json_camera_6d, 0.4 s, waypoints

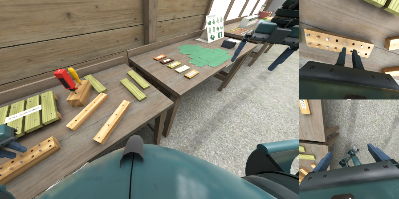R 392 -143 381, -1 67 74, 84 40 -36, 110. L -500 199 376, 0 68 73, 73 -50 46, 20. Base. Camera 499, 0 -68 -73
{"right": {"position": [0.392, -0.143, 0.381], "rotation": [0.537, -0.620, 0.572, 0.843, 0.402, -0.356], "gripper": 0.110}, "left": {"position": [-0.500, 0.199, 0.376], "rotation": [-0.681, -0.539, 0.496, 0.732, -0.499, 0.463], "gripper": 0.020}, "base": [0.000, 0.000, 0.000]}

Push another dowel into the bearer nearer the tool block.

{"right": {"position": [0.392, -0.143, 0.381], "rotation": [0.527, -0.625, 0.576, 0.850, 0.396, -0.349], "gripper": 0.110}, "left": {"position": [-0.521, 0.235, 0.351], "rotation": [-0.678, -0.539, 0.499, 0.735, -0.495, 0.464], "gripper": 0.020}, "base": [0.000, 0.000, 0.000]}
